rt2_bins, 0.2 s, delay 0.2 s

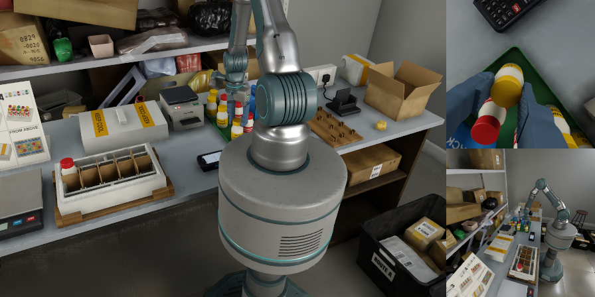R 469 -1 92, -1 0 -100, 71 70 0, 37. Base. Camera -651 340 790, 79 -21 -58, -25 -97 1

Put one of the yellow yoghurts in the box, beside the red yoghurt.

0 126 132 164 128 128 128 171 128 128 128
